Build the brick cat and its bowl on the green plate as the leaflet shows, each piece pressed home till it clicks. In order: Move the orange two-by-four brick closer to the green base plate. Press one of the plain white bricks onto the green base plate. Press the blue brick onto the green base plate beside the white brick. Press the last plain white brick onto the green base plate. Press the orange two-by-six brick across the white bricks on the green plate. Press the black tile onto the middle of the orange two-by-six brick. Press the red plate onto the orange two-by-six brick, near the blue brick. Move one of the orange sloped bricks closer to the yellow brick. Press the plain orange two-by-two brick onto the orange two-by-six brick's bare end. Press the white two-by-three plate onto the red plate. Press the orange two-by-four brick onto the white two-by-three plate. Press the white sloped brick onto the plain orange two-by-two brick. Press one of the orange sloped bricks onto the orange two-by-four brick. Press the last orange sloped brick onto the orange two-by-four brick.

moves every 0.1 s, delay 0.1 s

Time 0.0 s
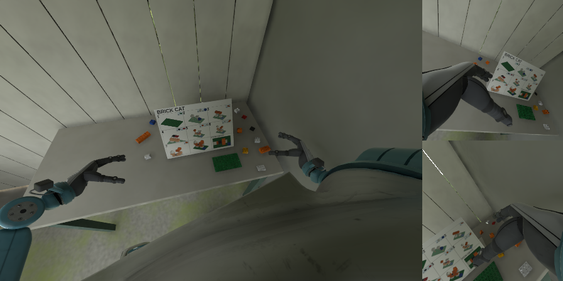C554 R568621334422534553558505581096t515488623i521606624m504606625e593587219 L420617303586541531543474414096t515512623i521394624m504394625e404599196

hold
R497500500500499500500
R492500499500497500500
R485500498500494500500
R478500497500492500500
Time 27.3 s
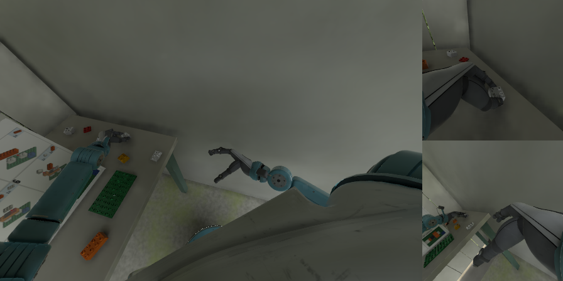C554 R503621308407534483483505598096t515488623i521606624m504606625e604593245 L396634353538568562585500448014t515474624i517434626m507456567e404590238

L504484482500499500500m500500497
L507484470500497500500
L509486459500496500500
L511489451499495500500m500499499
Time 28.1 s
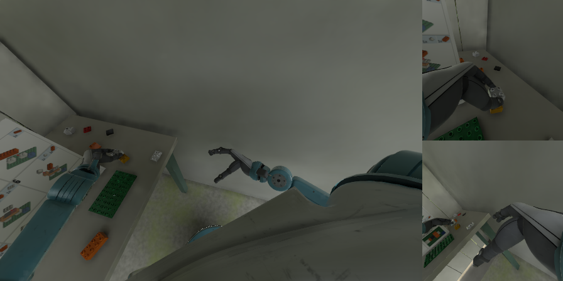C554 R503621308407534483483505598096t515488623i521606624m504606625e604593245 L403624321529570566591501459015t515475624i515434625m507455563e398595209

L513502450499493500500e506500457
L511504455499494500500e507498461
L509506461499495500500e507498466
L508510469499496500500e507498473
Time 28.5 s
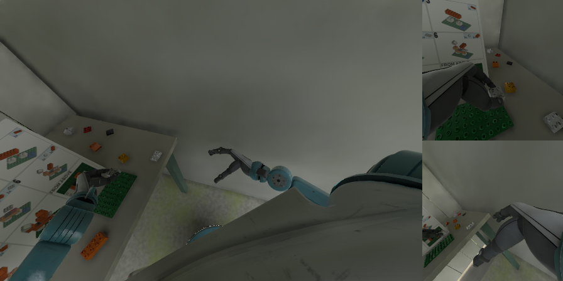C554 R503621309407534483483505598096t515488623i521606624m504606625e604593245 L408625300523570567595500468015t515475624i515434625m507455563e400595191

L506513477500497501500
L504513486500498501500
L502512493
L500509498
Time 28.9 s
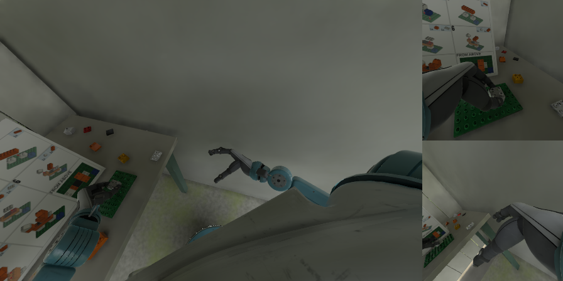C554 R503621309407534483483505598096t515488623i521606624m504606625e604593245 L410629292519571568596501472015t515475624i515434625m507455563e404595182

hold
L500501500
L500501500
hold
hold
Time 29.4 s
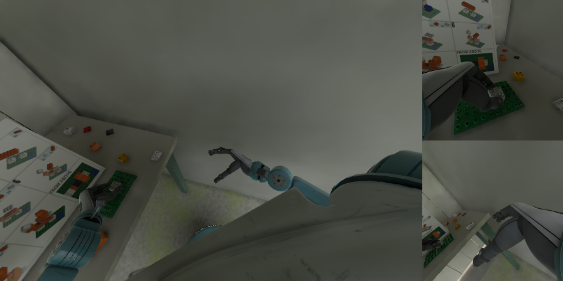C554 R503621309407534483483505598096t515488623i521606624m504606625e604593245 L410631291519571568596501472015t515475624i515434625m507455563e405595181

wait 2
L499500500501498500500
L499500499502497500500
L499501499503497500500
L499501499504497501500
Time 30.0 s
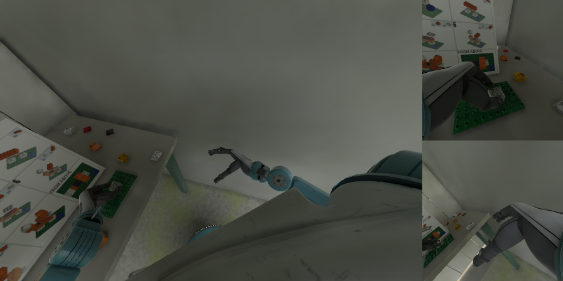C554 R503621308407534483483505598096t515488623i521606624m504606625e604593245 L409631291518570569597501474015t515475624i515434625m507455563e406596181

L498501500
L498500500
hold
hold
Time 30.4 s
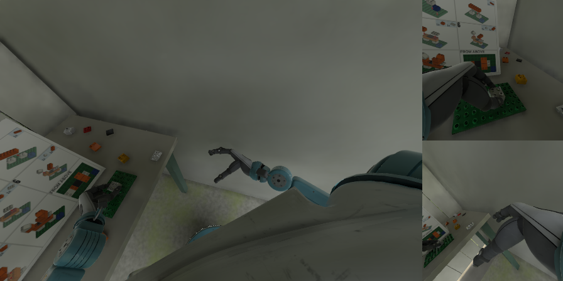C554 R503621309407534483483505598096t515488623i521606624m504606625e604593245 L409632291515568572597503477015t515475624i515434625m507455563e408597180

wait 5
L499500501500501499500
L498501501499502498500
L497502501499502498500
L498502501
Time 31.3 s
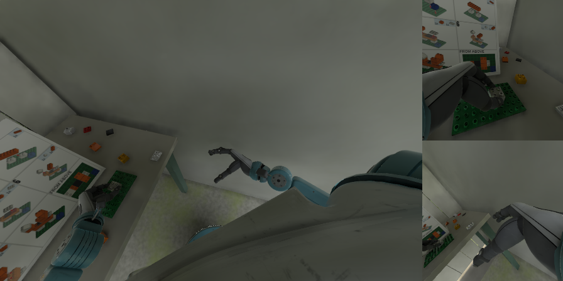C554 R503621309407534483483505598096t515488623i521606624m504606625e604593245 L408632291517568572597502475015t515475624i515434625m507455563e407596180

L499502502
L499502502
L499502501
L499501501
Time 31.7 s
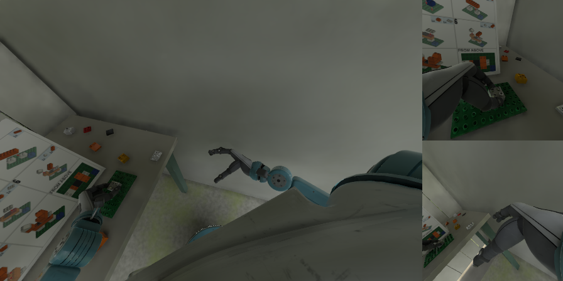C554 R503621308407534483483505598096t515488623i521606624m504606625e604593245 L408633292518568571597501474015t515475624i515434625m507455563e406596181

L499502501
hold
L500502500
L500503499499500500500
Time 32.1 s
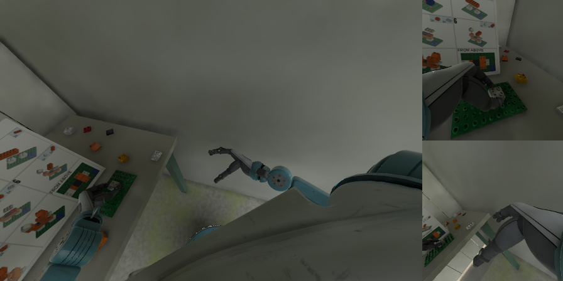C554 R503621309407534483483505598096t515488623i521606624m504606625e604593245 L407633292518568571597501474015t516475624i515435625m507455563e406596181

L501505498
L502506498
L502507498499500500500
L502507498498500500500
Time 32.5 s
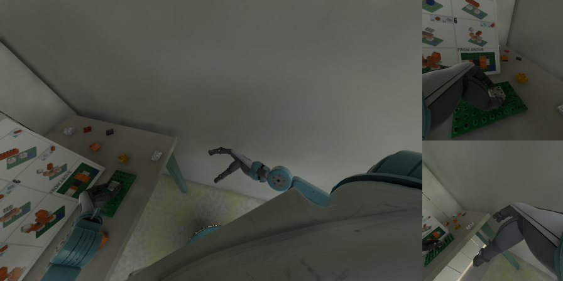C554 R503621309407534483483505598096t515488623i521606624m504606625e604593245 L407633292518568571597501474015t517474624i515434625m507455563e406596181

L502506499
hold
L501503499t500476492
L501500499500500500500e497498500
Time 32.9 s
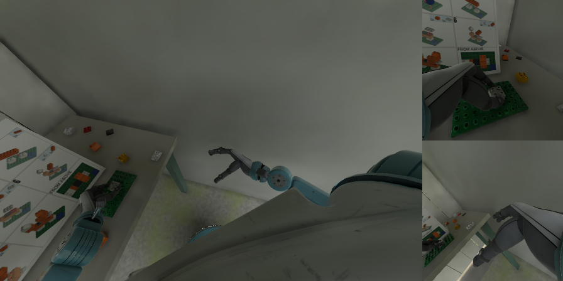C554 R503621309407534483483505598096t515488623i521606624m504606625e604593245 L407634292518568571597501474014t517474624i515434625m507455563e407596181

L501499499
hold
hold
L500500500t500482495i503518494
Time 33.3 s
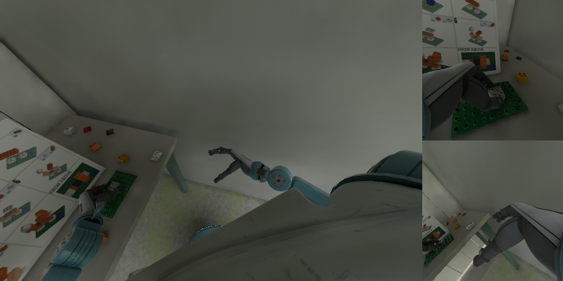C554 R503621309407534483483505598096t515488623i521606624m504606625e604593245 L408634292518568571597501474015t516475624i515434625m507455563e406596181

Lt500494499i501506499
Lt500501500i500499500
Lt500501500i500499500
Lt500501500i500498500
Lt500502500i500498500
L500496500t500505500i500494500m500500502
L501492500t500510500i500489500m500501506
L505489499i500490500
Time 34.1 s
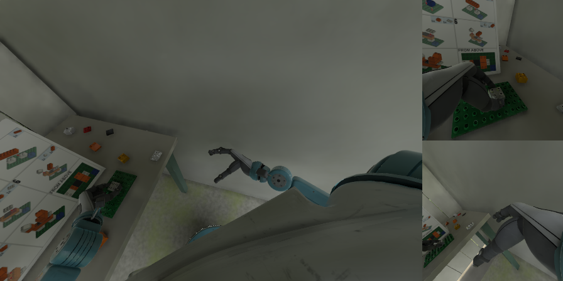C554 R503621308407534483483505598096t515488623i521606624m504606625e604593245 L408632292518568571597501474023t516480625i515428626m507456564e406596181

L510489497m500500506
L515492496m499500506
L516497496
L513500497
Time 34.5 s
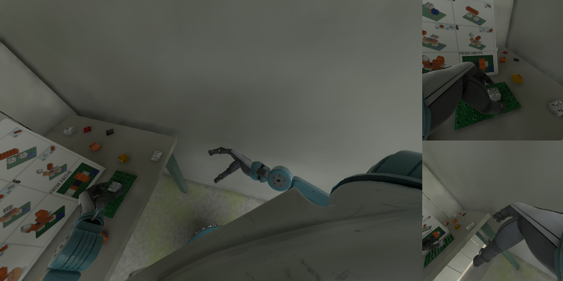C554 R503621309407534483483505598096t515488623i521606624m504606625e604593245 L412629290518568571597501474034t516487625i515420626m506456572e407596180

L509501498
L505504499m500500501
L502507499500500499500
L500508499
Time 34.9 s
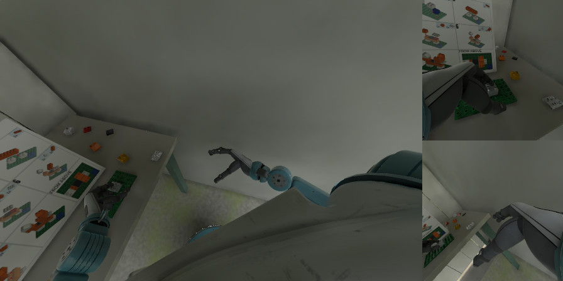C554 R503621309407534483483505598096t515488623i521606624m504606625e604593245 L416630290518568571597501474034t516487625i515420626m506457574e410598180

L499508499499500498500
L499513499497500497500i500499500e496499502
L499517498496500496500
L500520498495500496500i498498500
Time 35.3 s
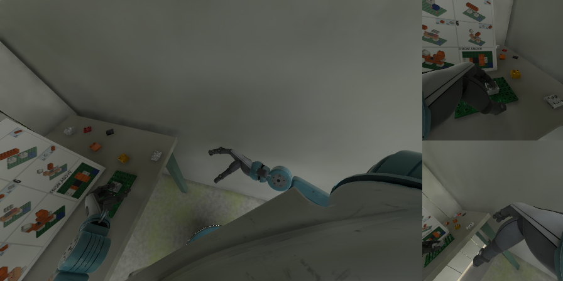C554 R503621309407534483483505598096t515488623i521606624m504606625e604594245 L415631290519568571597500474033t516487625i518421625m506457574e409598180

L501522497495500496500i496498500
L501522498495500496500i494497500
L502520498i493497500
L502514499496500497500i492497501
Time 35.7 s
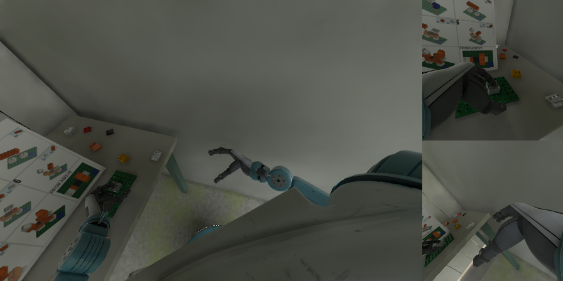C554 R503621309407533483483505599096t515488623i521606624m504606625e604594245 L415632290519568571597500474034t516487625i521421625m506457574e409597180

L502508501497500498500i491497501
L501504501498500498500i491498500
L500501501499500498500i492498500
L500501500499500499500i493499499
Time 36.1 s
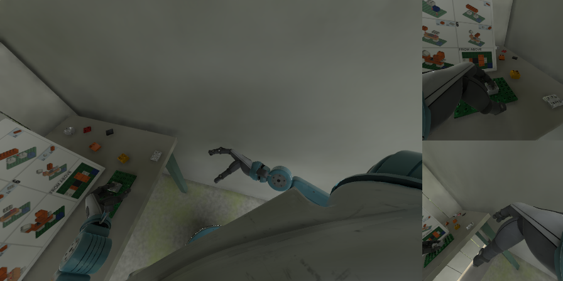C554 R503621308407534483483505598096t515488623i521606624m504606625e604593245 L416630289518567572597502474034t516487625i516420626m506457574e410598179

L500501500
hold
Li497499499
hold
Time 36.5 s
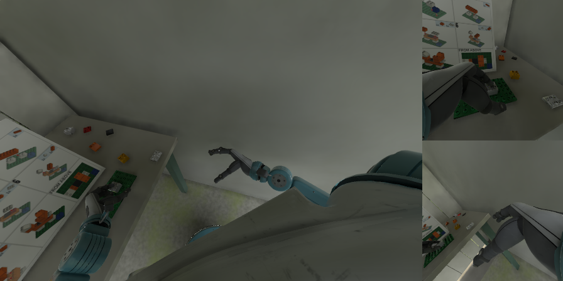C554 R503621308407534483483505598096t515488623i521606624m504606625e604593245 L416630290518568571597501474035t516487625i513419625m506457574e410598179

Li498499500
Li499500500
L500503498
L501505497
L500508497498500498500i500501500
L500513497496499497500e497499501
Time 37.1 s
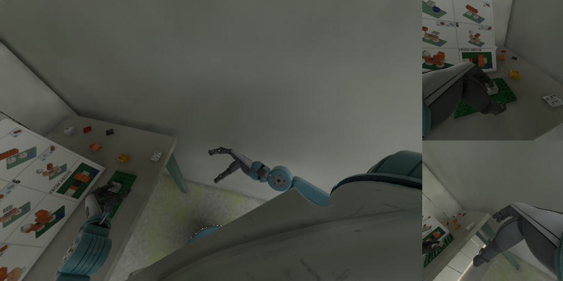C554 R503621308407534483483505598096t515488623i521606624m504606625e604593245 L416630289518567571597501474035t516487625i514418625m506457574e410598179

L500519496495499496500
L500525496494500495500
L500529496493500494500i496501500
L501531496492500493500
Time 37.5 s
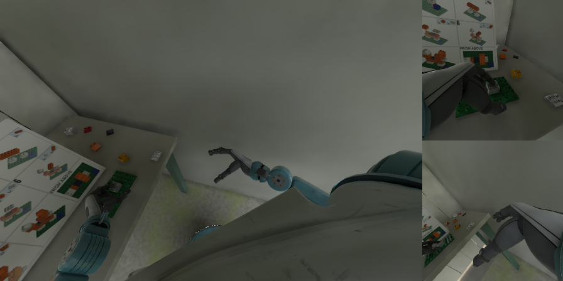C554 R503621309407533483483505599096t515488623i521606624m504606625e604594246 L415632289519568571597500474034t516487625i520420625m506457574e409597180

Li492501500
L498501502500500500500i490499500
Li488499500
L498503502
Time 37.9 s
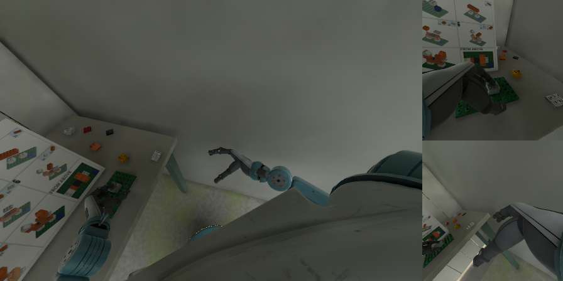C554 R503621308407534483483505598096t515488623i521606624m504606625e604593245 L415631289517567572597503474034t516487625i516420625m506457574e410597178

Li494497500
Li495497500
L499506499i496496500
L499505499
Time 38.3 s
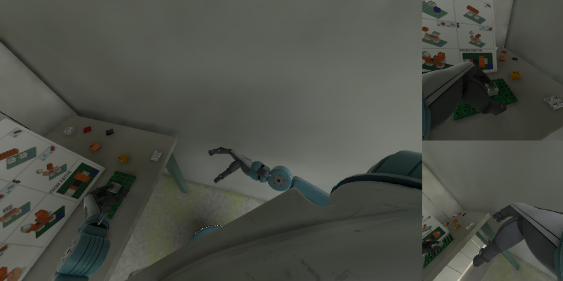C554 R503621309407534483483505598096t515488623i521606624m504606625e604593245 L415630289518567572597502474034t516487625i513421625m506457574e410597178

L500504499i497495500
hold
L499503499i498495500
L499502499i498495500
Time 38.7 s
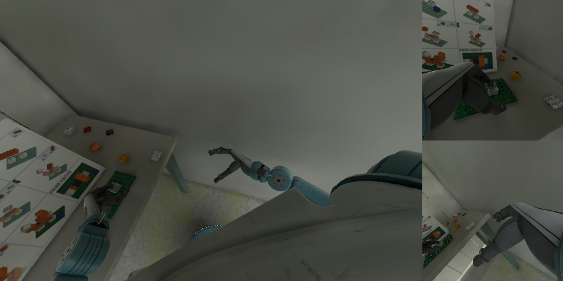C554 R503621309407534483483505598096t515488623i521606624m504606625e604593245 L415630289518567571597501474034t516487625i513420626m506457574e410597179

L499501500i499495500
L500502500
L503504500499500499500i500497500
L504505500
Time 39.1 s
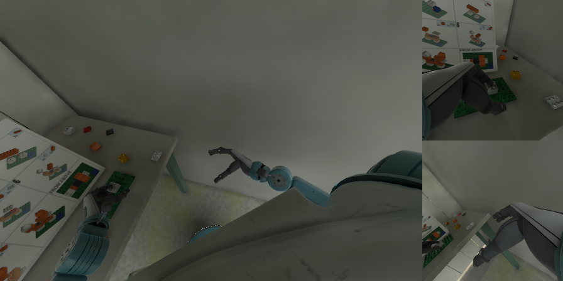C554 R503621309407534483483505598096t515488623i521606624m504606625e604593245 L415630289519568571597501474036t516487625i513417626m506457574e410597179

L503505500i501499500
Li501502499
hold
Lt499500500i500504500
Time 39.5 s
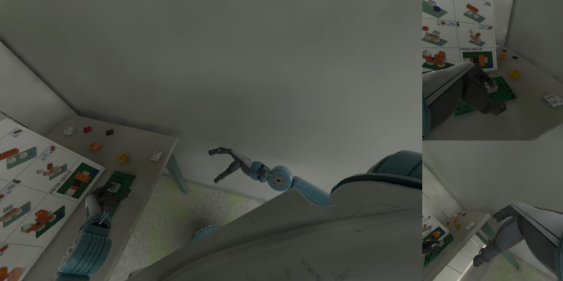C554 R503621309407534483483505598096t515488623i521606624m504606625e604593245 L416630289518568571597501474037t516487625i515414625m506457574e411598179

Li499505500
Li500506500
hold
Li499506500
hold
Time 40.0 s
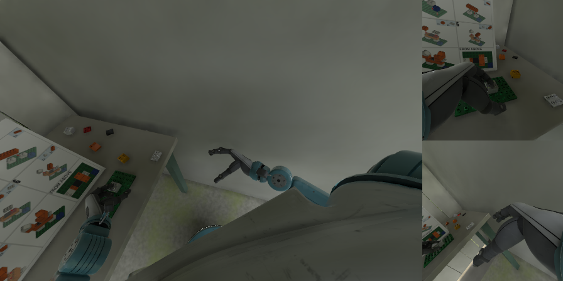C554 R503621309407534483483505598096t515488623i521606624m504606625e604593245 L416631289518568571597501474036t515488625i516416625m506457574e411598179

Li499505500
hold
L501502500
L501497501i499504500
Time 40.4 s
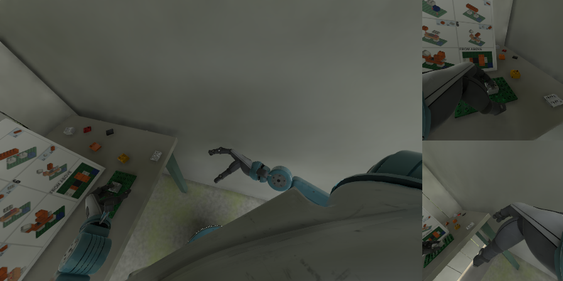C554 R503621309407534483483505598096t515488623i521606624m504606625e604593245 L416631289518568571597501474035t515488625i516418625m506457574e411598179

L502489503e494498506
L503480510i499500501
L506475518i500497501
L509471526i501497500
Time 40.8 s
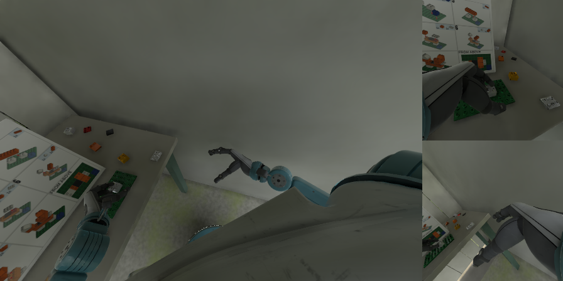C554 R503621309407534483483505598096t515488623i521606624m504606625e604593245 L417626291519568571597500474033t515487625i515422625m506457574e409598181

L511467533
L513466537e507513553
L514467540e508509558
L514468541e511504559
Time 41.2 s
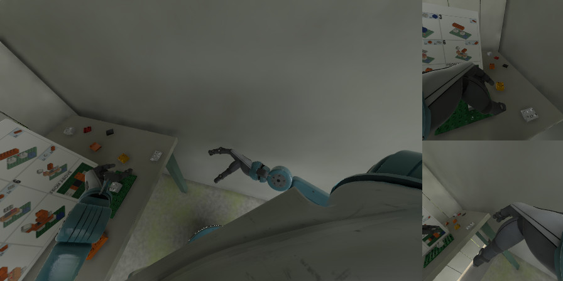C554 R503621309407534483483505599096t515488623i521606624m504606625e604594245 L421613304519568570597500474035t515487625i515419625m506457574e412604199

L515468541e514499558
L515468541e514495557
L515470541e514491555
L514472539e510485550
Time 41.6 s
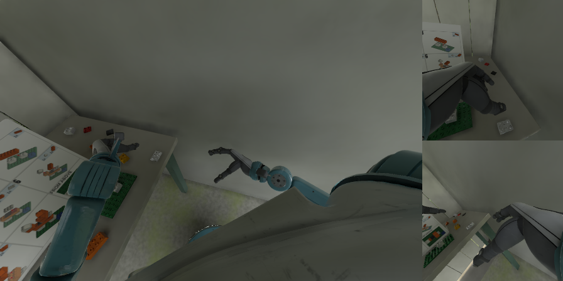C554 R503621309407534483483505598096t515488623i521606624m504606625e604594245 L428599322519569570597500474035t515487625i515419625m506457574e417604224

L512474535e501479545
L511477530e501479537
L509481526
L508485522
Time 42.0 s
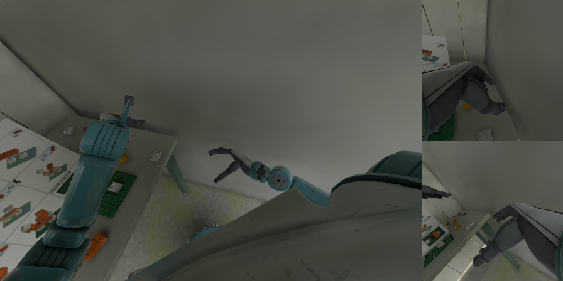C554 R503621309407534483483505599096t515488623i521606624m504606625e604593245 L433588337519569570597500474035t515487625i515419625m506457574e419596244

L506488517
L504491512
L502495508
L501497504
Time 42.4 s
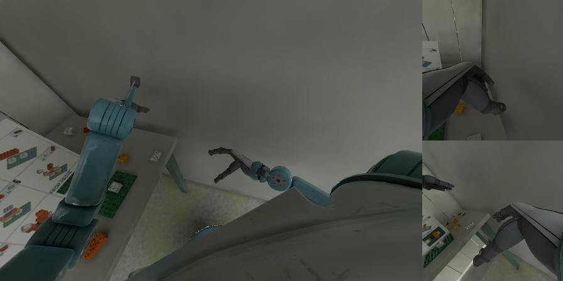C554 R503621309407534483483505598096t515488623i521606624m504606625e604594245 L436583345519569570597500474035t515487625i515419625m506457574e423592252

hold
hold
hold
B498504504
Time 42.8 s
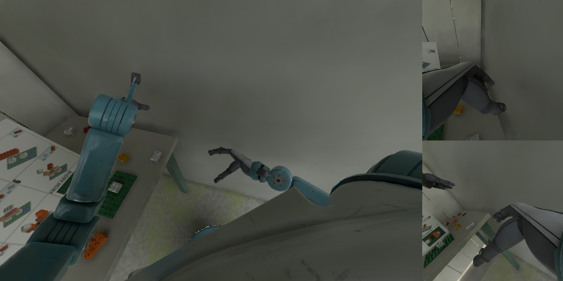C554 R503621309407534483483505598096t515488623i521606624m504606625e604593245 L436582346519568570597500474035t515487625i515419625m506457574e423591253

B492514511
B485527521
B479538530
B475546536
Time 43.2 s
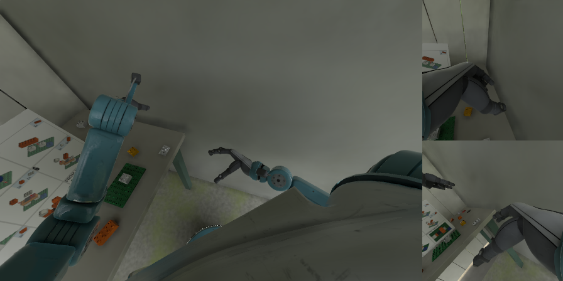C554 R503621308407533483483505598096t515488623i521606624m504606625e606593246 L436582346519568570597500474035t515487625i515419625m506457574e425591255

B473550539
B472550540
B473547538
B477541533
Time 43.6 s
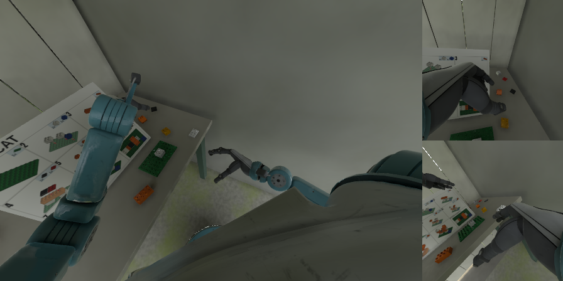C554 R503621309407534483483505598096t515488623i521606624m504606625e607594246 L436582346519568570597500474035t515487625i515419625m506457574e426591257

B483532526
B489521517
B495509507
hold
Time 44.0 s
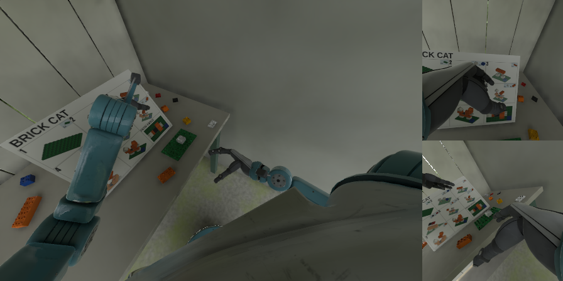C554 R503621309407534483484505599096t515488623i521606624m504606625e605594245 L436582346519568571597499474035t515487625i515419625m506457574e424591254

hold
hold
hold
hold
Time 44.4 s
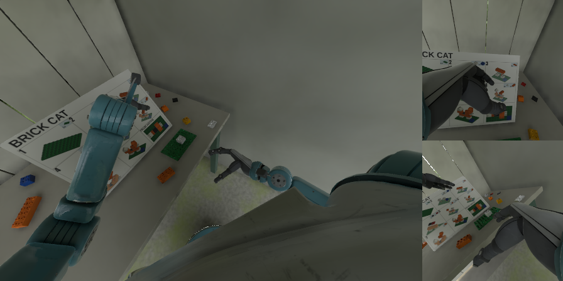C554 R503621309407534483483505598096t515488623i521606624m504606625e604593245 L436582346519568570597500474035t515487625i515419625m506457574e423591253

hold
hold
R500505500e502502503 L500505500e500505501
R500513500e504508506 L500514501e499514502
R500521501e505513509 L499523501499500500500e499523503
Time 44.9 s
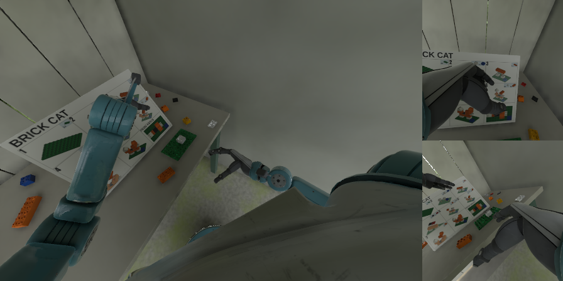C554 R503621308407534483483505598096t515488623i521606624m504606625e605593245 L436582346519568571597500474035t515487625i515419625m506457574e423592253

R500526501499500500500e506515511 L499527501e499527502
R500526500e505515511 L500527500e499527502
R500523500e504515509 L501523500e498526503
R500520500e503515507 L500520500e498524504
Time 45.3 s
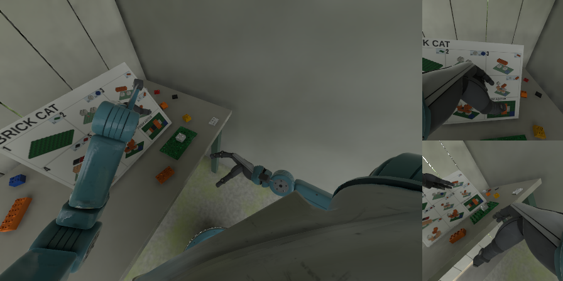C554 R505623305408534482483506598096t515488623i521606624m504606625e609590246 L438584342519569570597499474035t515487625i515419625m506457574e424593250

R500516499e502514503 L500514500e498522506
R500508499501500500500e502511501 L500506499501500500500e498515507
Re501504500 L500500499
R500499500
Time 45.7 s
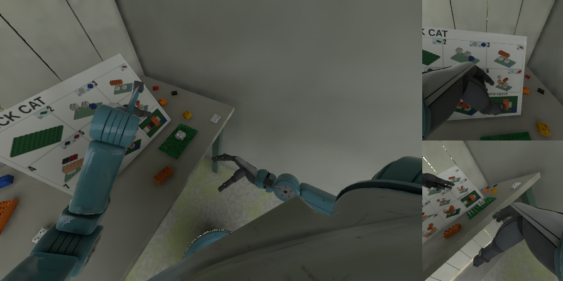C554 R506621301407534483483505598096t515488623i521606624m504606625e611587244 L440582339519569570597499474035t515487625i515419625m506457574e425594248

hold
hold
hold
Lt500502500i500498501m500500502
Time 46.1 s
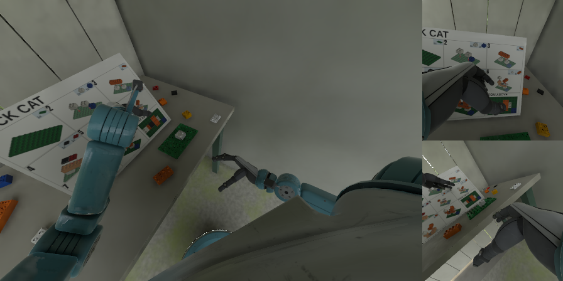C554 R506620301407534483483505598096t515488623i521606624m504606625e611587244 L440581339519568571597500474035t515487625i515419625m506457574e425594248

Lt500508501i501491501m500498516
Lt500516500i503486501m499483537
Lt501521499i505481499m498451547
Lt501517498i505485498m499442534
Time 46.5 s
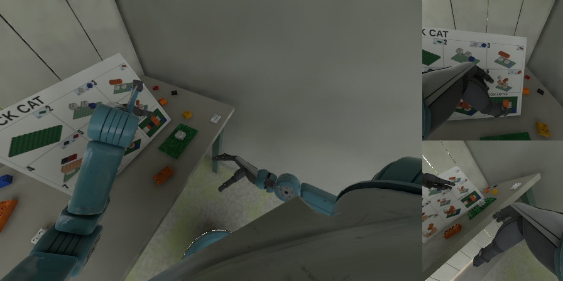C554 R506620301407534483483505598096t515488623i521606624m504606625e611587244 L440581339519568570597500474055t515498625i517407627m505450602e425594248

Li503491498m500459513
Li501496499m500478501
Lm500491499
hold
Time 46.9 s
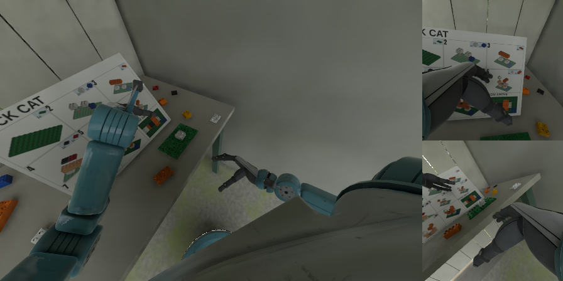C554 R506620301407534483483505598096t515488623i521606624m504606625e611587244 L440581339519568570597500474096t515511623i521395624m504397626e425594248

Lt500495501i500501500m500501499
L500495500t500490501i500507501m500507500
L500489500499501501500t500485501i500512501m500513500
L499480500498502501500t500487500m500513500
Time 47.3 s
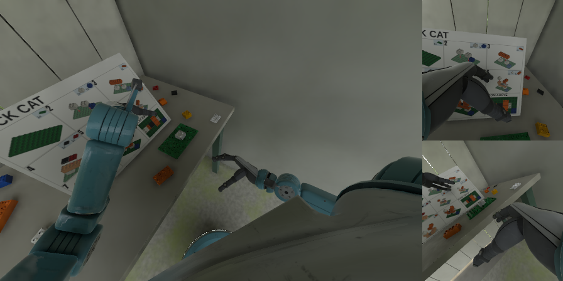C554 R506620301407534483483505598096t515488623i521606624m504606625e611587244 L440580338519568570597500474089t516504624i521402626m504399625e425593249

L496472499498502502500t499489500i500505498m500512500
L489465496497503502500t499489500i500506499m500512500
L480461493496504502500t500493500i500510500m500506501e480475515
L471461489496505503500t500495500i500510500m500505500e462467510
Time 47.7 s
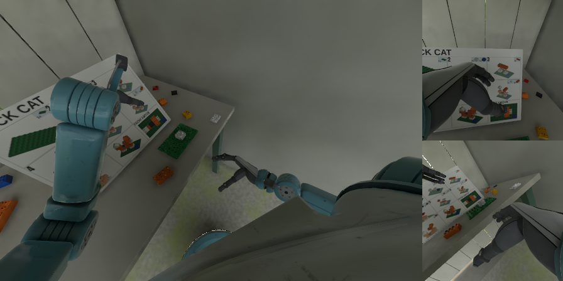C554 R506620301407534483483505598096t515488623i521606624m504606625e611587244 L436567337520572567595501470062t515490625i521411625m504415625e424588255

L464464486495505504500i500504500m500504500e454464502
L460468484495505504500t500501500m500501500e460469496
L457472484494505504500t500493500i500504500m500503500e468476492
L455476484494506504500t500501500i500501500m499500500e472481489
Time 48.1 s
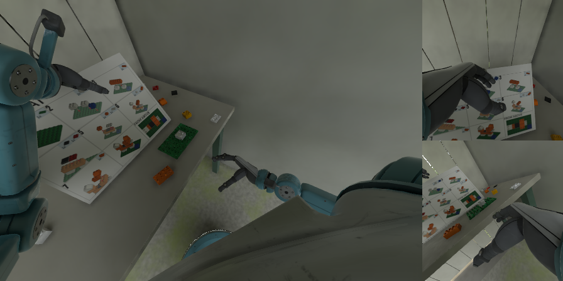C554 R507620301407534483483505598096t515488623i521606624m504606625e611587244 L421553331521577560593504463055t515487625i521417625m504418625e407574256

L454479483494506504500t500492499i500506499m500504499e473482486
L453482482494506504500t500502500i501500500m500501500e471482482
L452484482494506505500t500502500e464477473
L452487482495506505500i500498500m500499500e461472464
